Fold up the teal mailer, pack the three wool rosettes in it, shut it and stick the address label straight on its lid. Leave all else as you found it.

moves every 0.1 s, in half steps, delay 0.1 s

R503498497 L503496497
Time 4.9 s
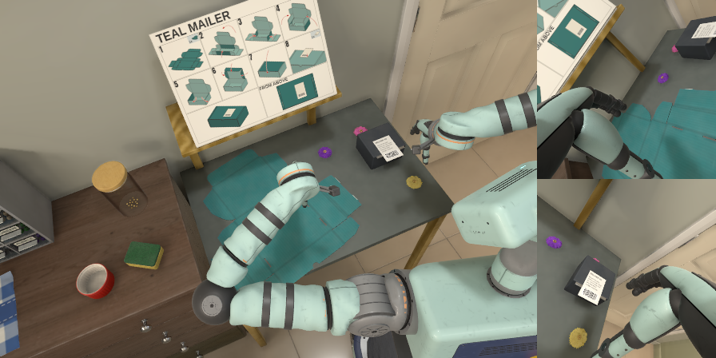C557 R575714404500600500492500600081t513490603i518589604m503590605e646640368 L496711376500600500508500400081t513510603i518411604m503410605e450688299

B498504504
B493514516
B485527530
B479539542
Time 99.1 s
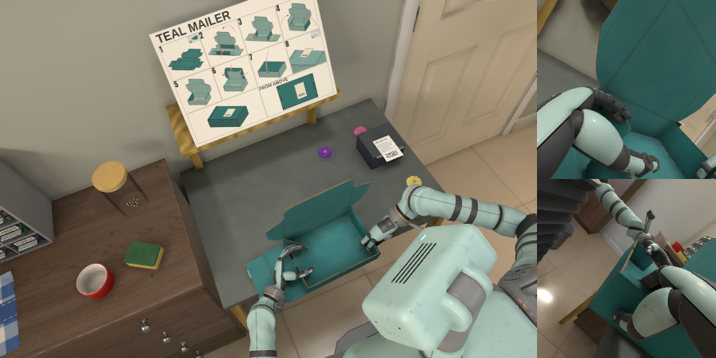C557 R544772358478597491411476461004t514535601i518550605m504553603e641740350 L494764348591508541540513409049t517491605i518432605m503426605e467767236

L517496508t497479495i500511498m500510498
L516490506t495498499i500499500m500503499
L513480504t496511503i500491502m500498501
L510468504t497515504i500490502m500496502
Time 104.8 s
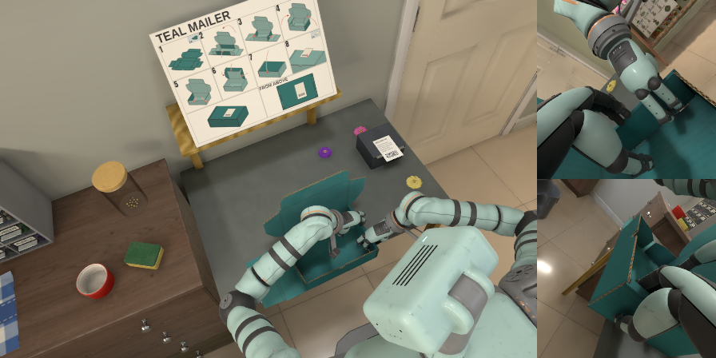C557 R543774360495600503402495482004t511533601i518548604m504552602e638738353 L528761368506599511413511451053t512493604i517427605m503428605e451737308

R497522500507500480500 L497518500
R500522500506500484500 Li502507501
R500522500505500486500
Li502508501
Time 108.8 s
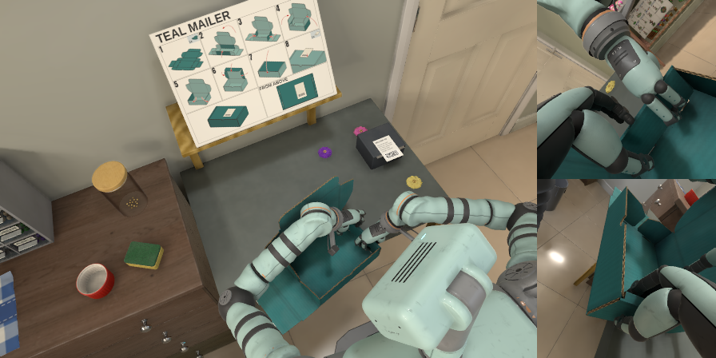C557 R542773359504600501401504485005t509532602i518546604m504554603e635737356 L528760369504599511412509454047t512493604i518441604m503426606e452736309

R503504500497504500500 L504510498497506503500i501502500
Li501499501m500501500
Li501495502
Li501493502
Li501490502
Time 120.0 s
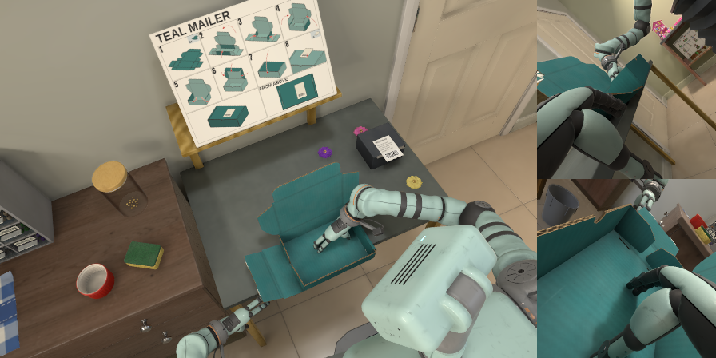C557 R516776363497600499407497463081t513489603i518589604m504590605e609741361 L457776314541585534435553446081t512510603i518411604m503412605e436735220

Rt499503500 L529438515496504504500
Rt499504500 L532446521497506503500
L537452525500508500500
Rt499505501 L540458530500512500500
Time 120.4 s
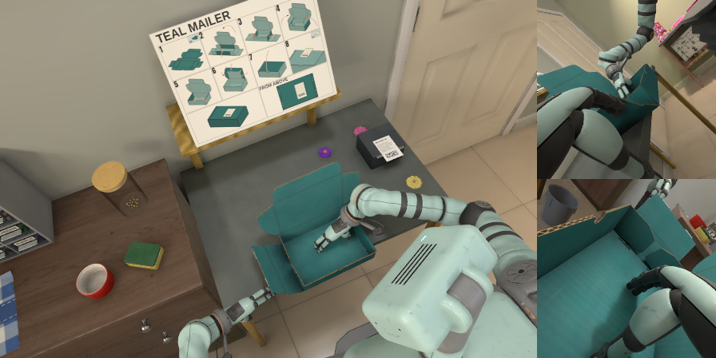C557 R516776364497600499407497463081t513489602i518589604m504590605e609741361 L463764318539587531432550447081t512510603i518411604m504411605e430728224

Rt499506502m499499501 L542466534501514499500m499497500
Rt500507502m499498501 L542476540504518496500
Rt500508502 L545484543506522490500m499499500
L547494547509522484500i500498500
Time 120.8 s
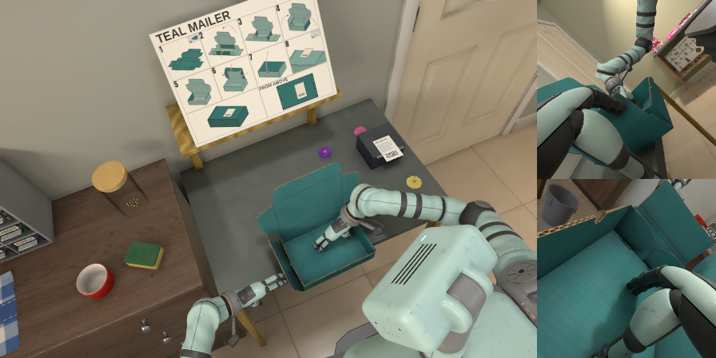C557 R516776363497600499407497463081t513490603i518589604m503591605e609741361 L473758326545585527427552457081t512510603i518412605m503409605e427732237

L546502544509520481500m500501500
Rt500506501m500497501 L530500527505512488500
Rt500505501 Lm500499500
Rt500504500 Li500499500
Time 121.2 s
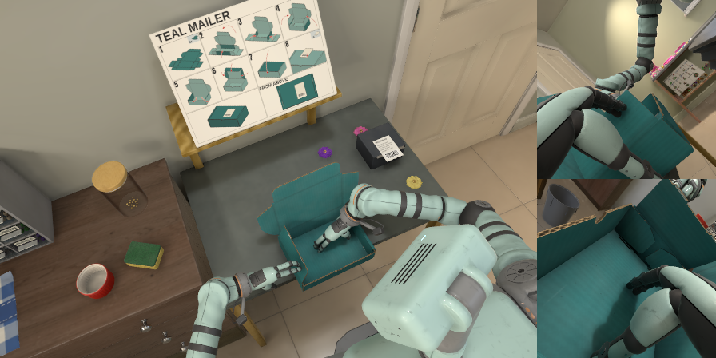C557 R516776364497600499407497463081t513490603i518589604m504591605e609740361 L481758333557579525428562468081t512510603i518412605m504413605e429739246

Rm499496502 Lm499496500
hold
Lm500496499
Rm499495502 Lm500495499
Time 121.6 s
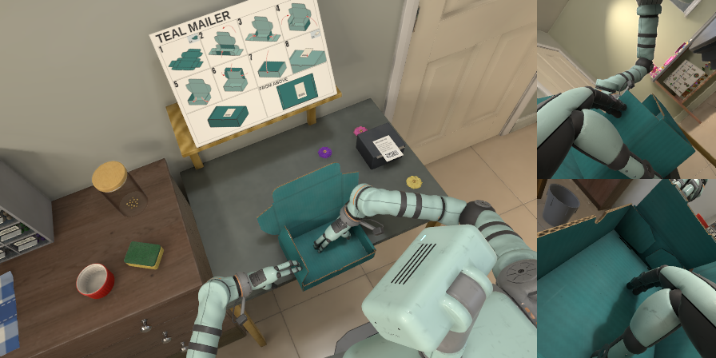C557 R516776364497600499407497463081t513491602i518589604m503591605e609740361 L481758333557579525428562468081t512510603i518411604m503412606e429739246

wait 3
Lm500496499
Rm500495501
Lm500496499
Lm500496499
hold
Rm499494502
hold
hold
Lm500497500
hold
Lm500498500
hold
hold
Rm500493502
hold
Lm500499500
hold
L507502504501500499500
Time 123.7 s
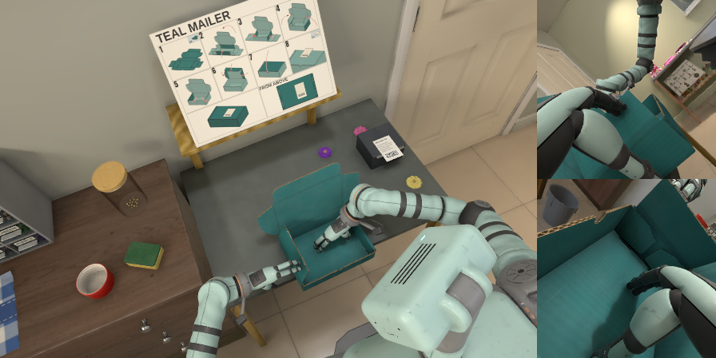C557 R516776363497600499407497463081t513491602i518589604m503590605e609740361 L480758333557579525428562468081t512510603i518411604m503410605e429739246

L519508509503500497500
L526510513503500497500
Rt501503501 L528510511e508514515
Rm500492502 L525510511501500499500m499498500e505510515
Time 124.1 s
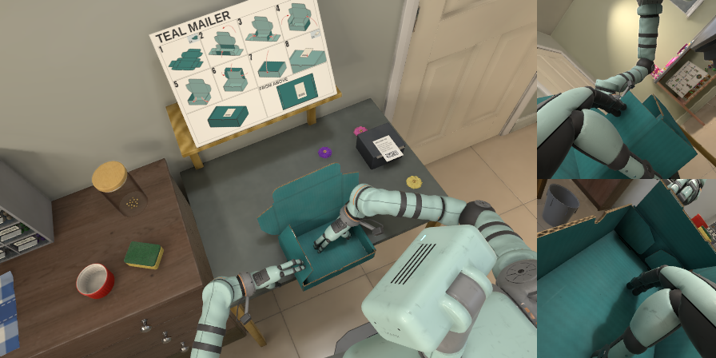C557 R516776363497600499407497463081t513491602i518589604m503590605e609740361 L484760335558577526430564469081t512510603i518411604m504410605e431742248

L522510509
L517510508499500501500
L514510505496500504500
L512510505496500507500m500500501
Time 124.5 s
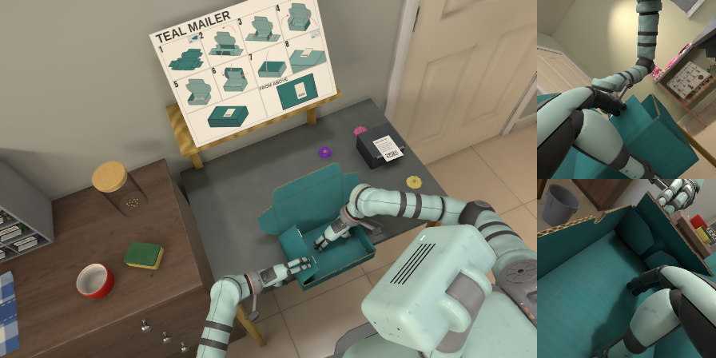C557 R516776363497600499407497463081t513490603i518589604m504590605e609741361 L488762337559577526430564469081t512510603i518411604m503409605e432744250

L507510504495500512500
L504508501494500513500
L501504501495500512500m501501500
L500502500496500510500m501502500
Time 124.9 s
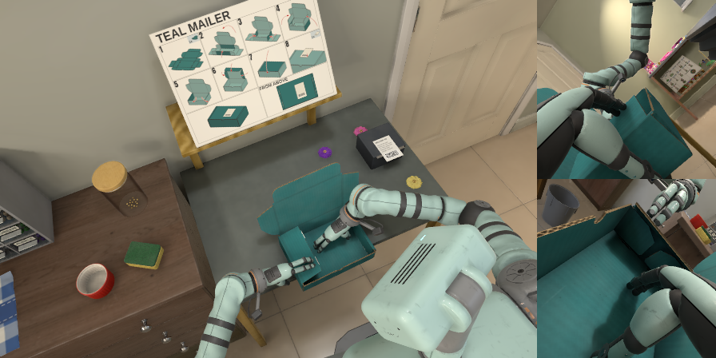C557 R516776363497600499407497463081t513490603i518589604m504590605e609741361 L489764337553582523425558467081t512510603i518411604m503408606e431742252

Lm501503500
hold
Lm500504500
hold
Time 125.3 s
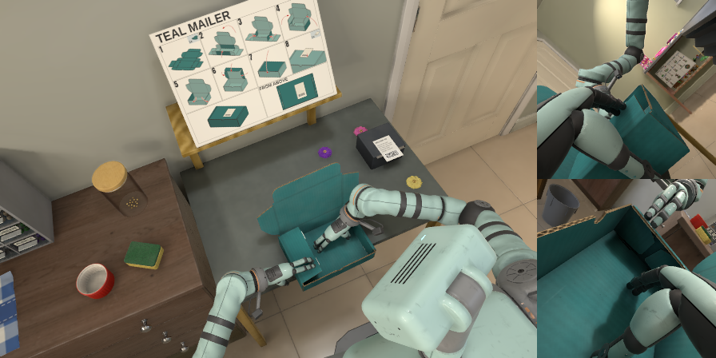C557 R516776363497600499407497463081t513491603i518589604m504590605e609741361 L489765337550584522423555466081t512510603i518410604m503408605e430741252

hold
Lm500504501
hold
Li500502501m501505501
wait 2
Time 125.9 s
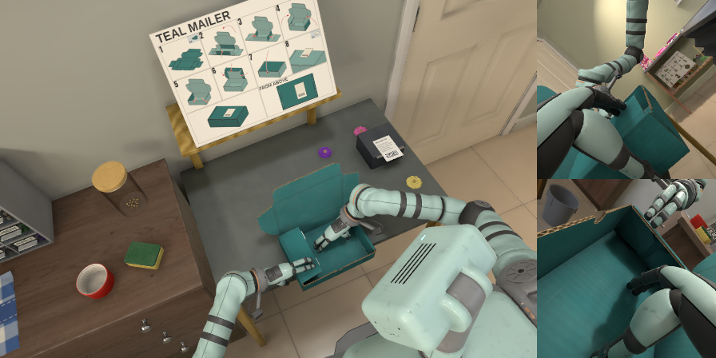C557 R516776363497600499407497463081t513491603i518589604m504590605e609741361 L489765337550584522423555466081t512510603i518411604m503409605e430741252

hold
hold
Lm500504501
hold
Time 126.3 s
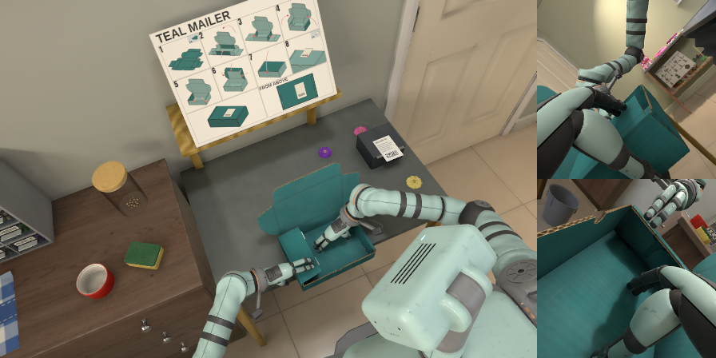C557 R516776363497600499407497463081t513491603i518589604m504590605e609741361 L489765337550584522423555466081t512510603i518411604m504410605e430741252

Lm500504501
Rm499492501 L501500501i501500500
hold
hold
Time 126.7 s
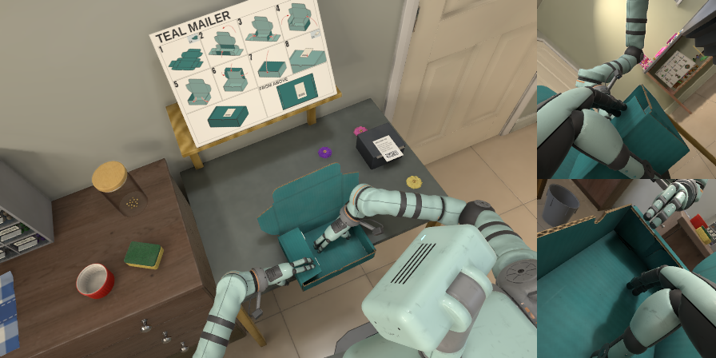C557 R516776363497600499407497463081t513490603i518589604m503590605e609740361 L489765337550584522423555466081t512510603i518412605m504411605e430741252

Li500499500
Rm500492502
Li500498499
Li500499500
hold
Lm499503500
hold
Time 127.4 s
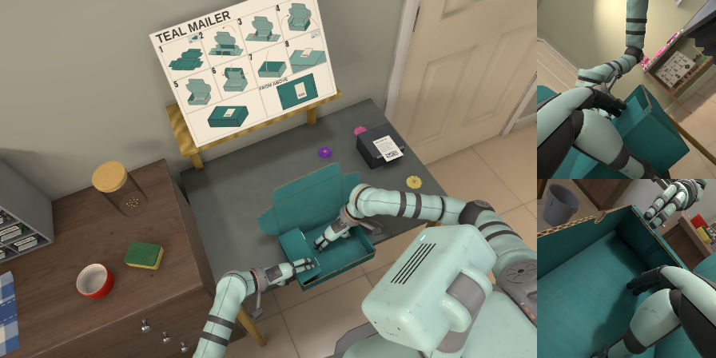C557 R516776363497600499407497463081t513490603i518589604m503590605e608740361 L489765337550584522423555466081t512510603i518410604m504411605e430741252

Rm500491502 Lm499502500
Lm500504500
L504504501499500504500t500494501i499506501m500508500
L509512505496500510500t500489501i499511501m500513500
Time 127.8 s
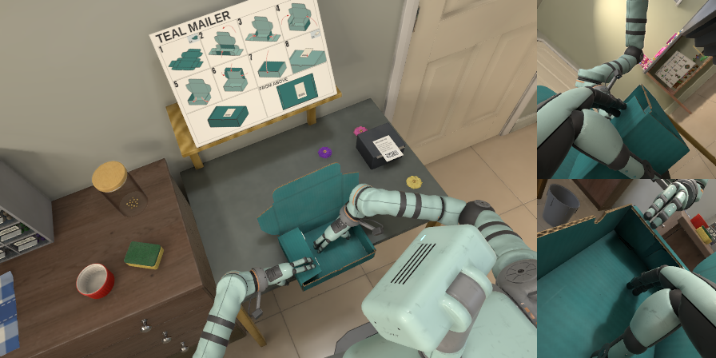C557 R516776363497600499407497463081t513490603i518589604m503590605e609740361 L489765337549584522423554466081t512509604i518412605m503412605e430741252

L512512508494500510500t500490501m500513501
L513506509495500509500t500488500i500503500m500500501
Rm500491503 L513502506497500506500t500489500i500497500m500497500
L512502505497498506500t500489500
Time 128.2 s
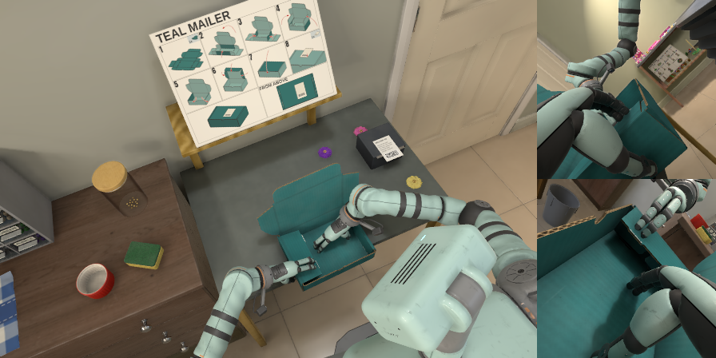C557 R516776363497600499407497463081t513490603i518589604m503590605e609740361 L492767338544588519420548465063t512494605i518418605m504418605e429740256

L507506504494500513500t500488500
L504508501490500523500t500499500i500504501m500501500
L503510500487500529500t500495499i500508501m500504500
L501512501487500529500i500508501m500505501
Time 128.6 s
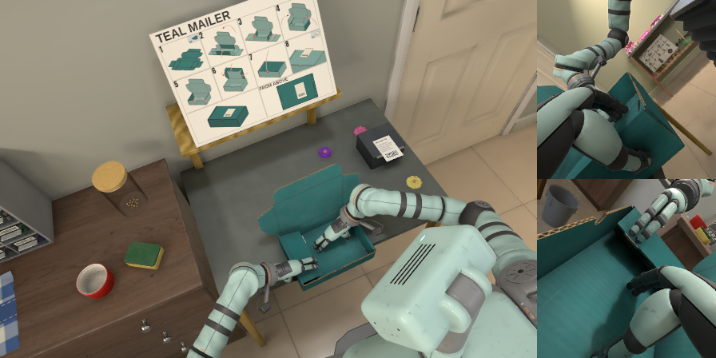C557 R516776363497600499407497463081t513490603i518589604m503589606e609741361 L492769338530594514414533462058t512489605i518419606m504419605e426735261

L500514500487500529500t501495500
Rm500492501 L497512497486500531500t500495500i500505500m500503500
L494510497487500526500i500504500
L494508497490500520500t500496500i500504500m500503500
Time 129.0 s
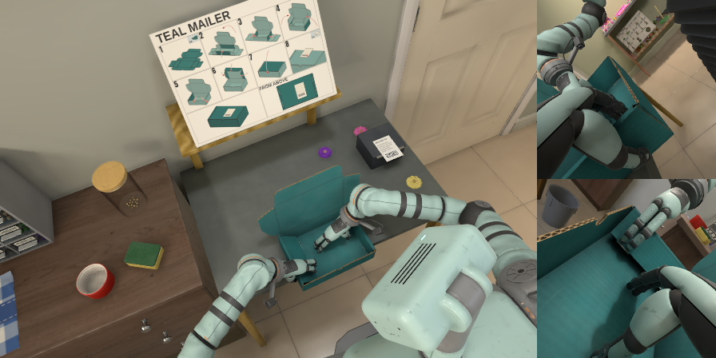C557 R516776363497600499407497463081t513491603i518589604m503590605e609741361 L490772338510599504409511460047t513483604i518425606m504423605e424730268

L494506497495500514500t500496500i500504500m500503500
L496502499498500509500i500504500m500503500
Lt500497499i500505500m500503500
Lt500497499i500505500m500503500
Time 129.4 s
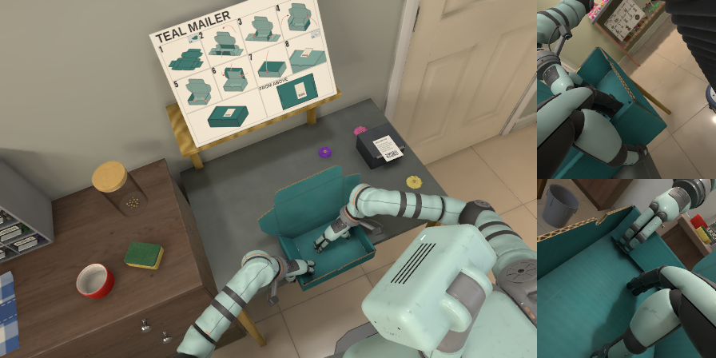C557 R516776363497600499407497463081t513491603i518589604m503590605e609741361 L489773338503600502409503459040t513480604i518427605m504426605e424728271

R500498500500500500500t501503500 L500498500i500505500m500503500
Lt500498500i500505500m500503500
Lt500498500m500503500
Rt500498501 Li500504500
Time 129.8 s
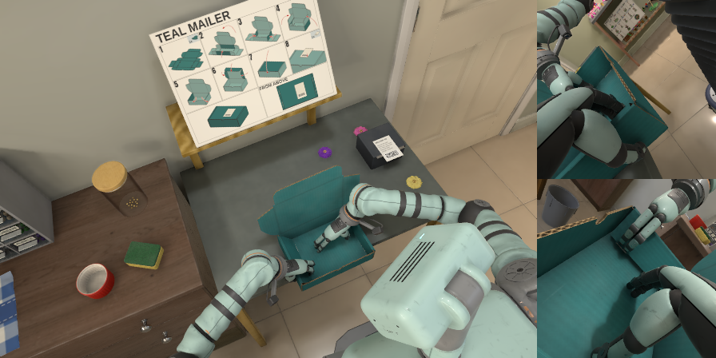C557 R516776364497600499407497463081t514493603i518589604m504586606e609740362 L489773338503600502409503459036t513478604i518430605m504429605e424728271

Rt499498500m499497500 Lt500497500m500502500
Rm500498500 Li500504500
R504504498m500499500 Li500505500m500503500
R506514500500500497500m500500501 L504502498501500499500t501496499i500506499
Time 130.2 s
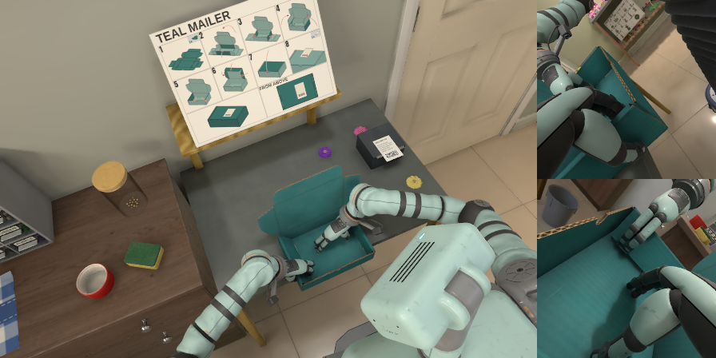C557 R516776364497600499407497463081t513492603i518589604m503585606e609740361 L489773338503600502409503459034t513477604i518431606m504430606e424728270

R506520500501500496500t500501500m500501500 Lt501494498i500506499m500504499
Rm500501500 L500504497499500501500t501492498i500506499
Rt500501500m500502500 L497504497497500503500t502491498i500506500m500503499
Rt501502501m500502501 Lt502491498i500507500m500503500
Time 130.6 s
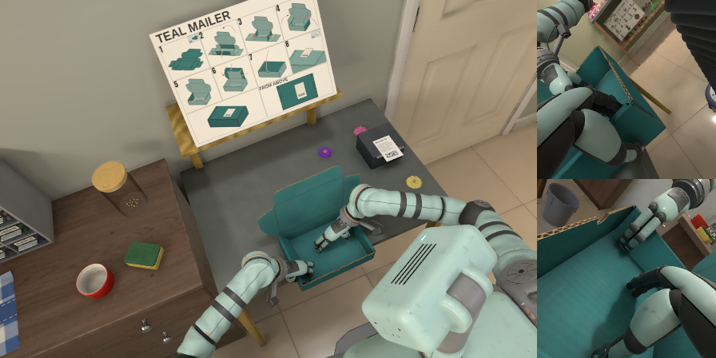C557 R516776363498600500407498463081t513493603i518589604m503587605e608740362 L489774337502600501409502459028t512474603i518434605m504432605e424728270

Rm500503501 Lt502491498i500508499m500504500
Rt501502500 Lt502490498i500508499
Rt501501500m500504501 Lt502489497i500508498m500504499
Lt502487496i500509498m500504499
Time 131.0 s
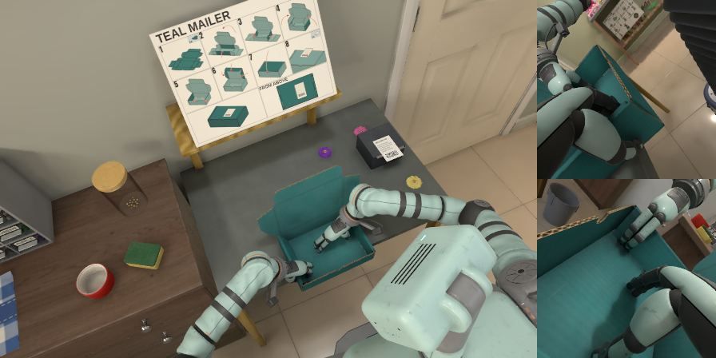C557 R516776364498600500407498463081t513493603i518589604m504587605e609740362 L488774337502600501409502459023t513472603i518437605m504436605e424728270

Rm500505501 Lt502486496m500504499
L500498500501500496500t502485495i500509498
Rm500506501 L496496499504498490500t503484495i499509499
L493494496508494485500t503483494i499510498m500504499
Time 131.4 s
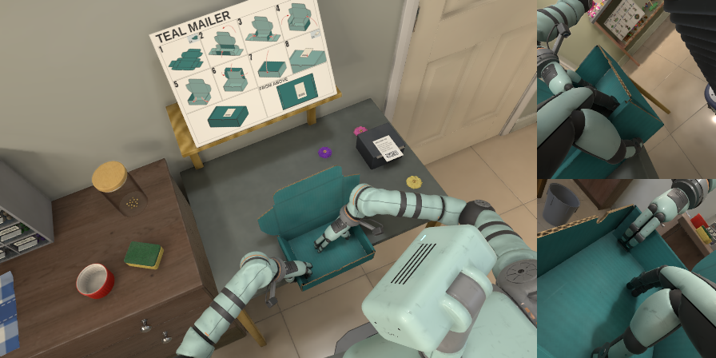C557 R516776364497600500407498463081t513493603i518589604m504587605e609740362 L488774337505600502409506459021t513471603i518438605m504437605e424728268

Rm499506501 L491492495510494482500t503483494i499512498m500506499
Rm499507500 L488490495509494481500i500515496m500508498
L488490495508494483500t503484493i500516496m500509498
L491490495506496487500t503483493i500516496m500509498
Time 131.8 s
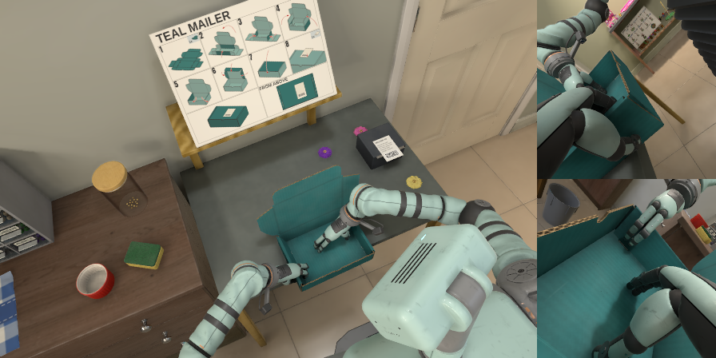C557 R516776364498600500407498463081t514495603i518589604m503593605e608740362 L486773336518598509413520455014t513466602i518440605m504438605e424730260

L494488497505498491500t503483493i499515496m500509498
Rm500499501 L499490499t503483492i499515495m500508497
Rm500496502 Lt503482491i499514495m500508497
Rm500493502 Lt504481490i499513495m500506498
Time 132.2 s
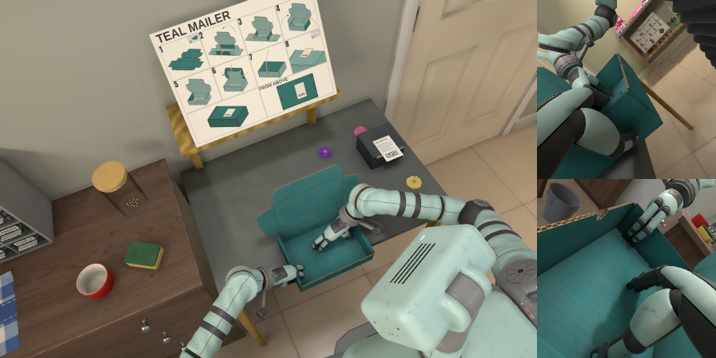C557 R516776364498600500407498463081t514492603i518589604m503597604e608740362 L485773336521597511414524455005t513463602i517446604m503444604e424730257

Rm500492502 Lt504480489i499514495
Rt499502500m500490502 Lt504479489m500506498
Rm501489502 Lm500507498
Rm501488503 Lt504479489i500515495
Rm501487503
Rm500487503 Lt504478488i500516494m501508497
Rm500486503
Rm500486503
Rm500486503
Rm500486503
Rm500486503
